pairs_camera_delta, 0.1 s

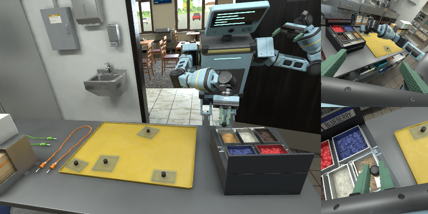R 284 69 835, -17 94 -29, -95 -7 30, 18. L 711 -404 1078, -77 56 -31, -60 -48 64, 110. Base. Camera 653, -7 -89 -44

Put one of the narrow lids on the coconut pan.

R: position x=+51 y=-3 z=-14 rotation rx=-0.1 ry=+0.3 rz=+0.2 grip=-6 | L: position x=+0 y=+0 z=+0 rotation rx=+0.0 ry=+0.0 rz=+0.1 | base forward=+0 left=+0 turn_left=+0.0
